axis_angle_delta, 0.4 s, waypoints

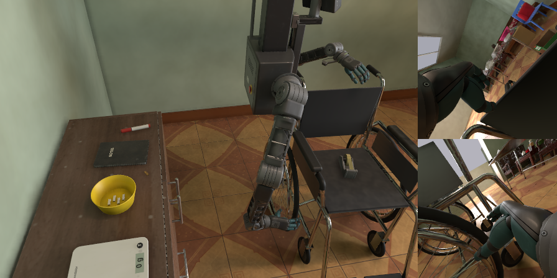R 113 -339 364, 68 64 -35, 71 -69 12, 90, tips 15 -6 124, 21 99 126, 4 99 126, -13 100 121. L 493 68 908, 52 -38 -77, -5 88 -47, 45, tips 15 -17 124, 21 -77 125, 4 -77 125, -12 -78 122. Base. Camera -332 -1270 1609, 3 79 -62, 100 -4 -1

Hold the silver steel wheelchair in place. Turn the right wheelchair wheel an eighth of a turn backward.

right position: 0.4 0.6 -0.4; gripper: 9.1; thumb: 0.0 0.0 0.0; index: 0.0 0.0 0.0; middle: 0.0 0.0 0.0
left position: -0.1 0.0 -0.9; rotation: 0.50 0.87 0.06 0.1; gripper: 4.2; thumb: 0.0 -0.3 0.0; index: 0.0 0.3 0.0; middle: 0.0 0.2 0.0; ring: 0.0 0.3 0.0
base: 0.0 0.0 0.0
